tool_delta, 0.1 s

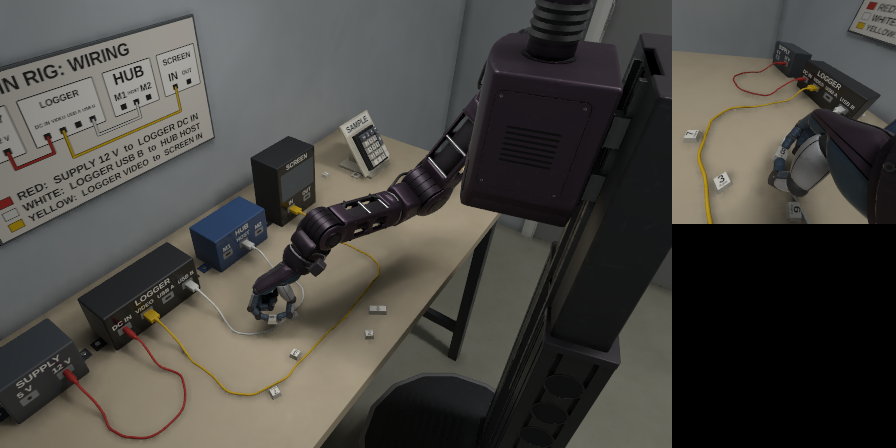R -118 693 570, 0 92 -40, -100 0 -1, 7, tips 15 24 90, 15 50 91, 5 36 61, -8 34 54, -18 33 49. Base. Camera 730, 0 63 78, 100 0 0

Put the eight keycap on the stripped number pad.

R465469470497500506498t500500500i501498499m500500499r500500499l500500500 B500500500
